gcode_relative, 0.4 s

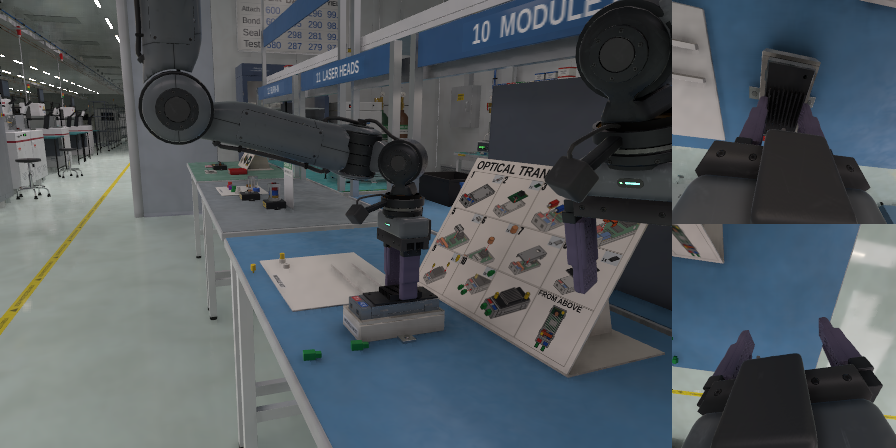R 258 -260 195, 26 -3 -97, 3 -100 4, 94. L 344 134 68, 0 -1 -100, -31 -95 1, 45. Base. Camera -209 -427 341, 58 78 -21, 80 -60 0

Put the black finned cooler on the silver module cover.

T2 G91 G1 X0.7 Y-0.1 Z-0.5 A-0.1 B-0.3 C0.1 S60.1
